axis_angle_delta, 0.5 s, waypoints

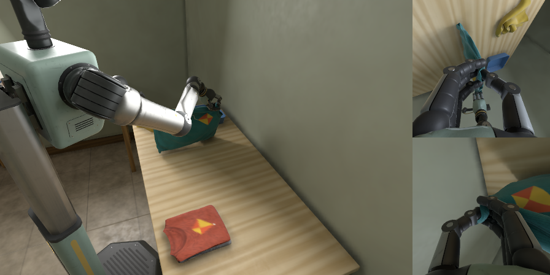R 807 -84 266, 66 -17 -73, -56 53 -63, 0, tips 0 -6 143, 23 1 144, 0 12 148, -23 3 144. L 445 104 318, 58 11 -81, 46 77 44, 0, tips 0 6 144, 23 -1 144, 0 -12 148, -23 -2 144. Base. Camera -195 -813 897, 64 52 -57, 63 -78 0

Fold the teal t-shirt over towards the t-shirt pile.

right position: -2.7 -4.6 -4.4; rotation: -0.20 0.96 0.19 4.5; gripper: 0.0; thumb: 0.0 0.7 -0.3; index: 0.0 0.0 0.0; middle: 0.0 -1.1 -0.5; ring: 0.0 -0.1 -0.1
left position: -2.6 -4.1 -4.0; rotation: -0.65 0.74 0.16 7.6; gripper: 0.0; thumb: 0.0 -0.8 -0.4; index: 0.0 0.0 0.0; middle: 0.0 1.1 -0.4; ring: 0.0 0.0 -0.1
base: 0.0 0.0 0.0
